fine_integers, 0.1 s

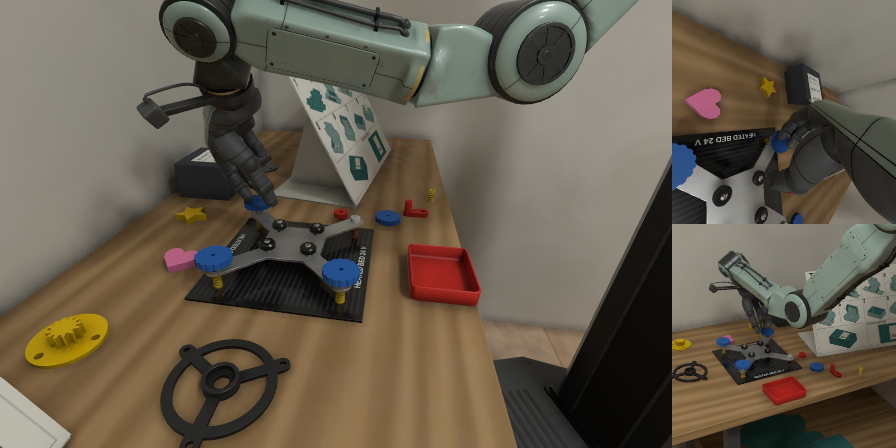R 638 -159 89, -42 1 -91, 38 -90 -19, 54, tips 20 21 149, 32 96 150, 8 91 150, -13 48 80. Camera 611 375 317, -16 -86 -48, -99 17 2
63849,-15891,8911,-28972,-6427,6383,5365,1978,2106,14901,3209,9632,15025,828,9132,14988,-1335,4844,7967

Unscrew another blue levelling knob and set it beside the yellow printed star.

62601,-15543,8412,-28781,-6460,6509,5390,1968,2107,14901,3236,9610,15031,826,9137,14984,-1333,4844,7978
